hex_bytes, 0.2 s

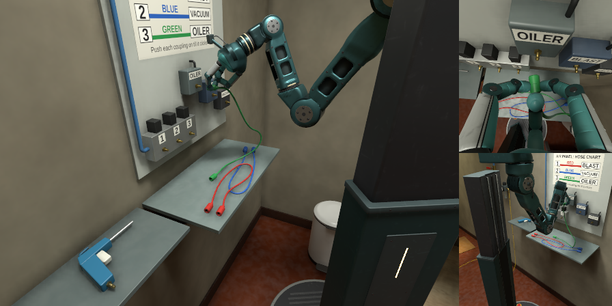R -51 190 850, -52 82 26, 71 24 66, 20, tips 0 -17 147, 14 8 150, 18 -11 99. Base. Camera 502, -1 45 89, 100 2 0

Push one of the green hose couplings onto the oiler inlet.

8047FD7F9800800800F6D800800800800800800800800800800800800
